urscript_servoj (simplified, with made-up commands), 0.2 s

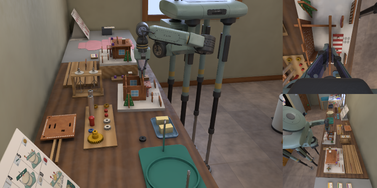R joints -119 105 64 125 64 102 -93, 438 277 147, 0 1 -100, -99 15 0, 5. Torso joints 601. Base. Camera 745 1558 678, -21 -87 -45, -97 23 1
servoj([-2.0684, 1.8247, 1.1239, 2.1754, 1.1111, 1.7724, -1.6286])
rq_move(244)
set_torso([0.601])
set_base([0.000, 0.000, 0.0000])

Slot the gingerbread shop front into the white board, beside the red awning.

servoj([-2.0701, 1.8175, 1.1346, 2.1843, 1.1215, 1.7645, -1.6301])
rq_move(255)
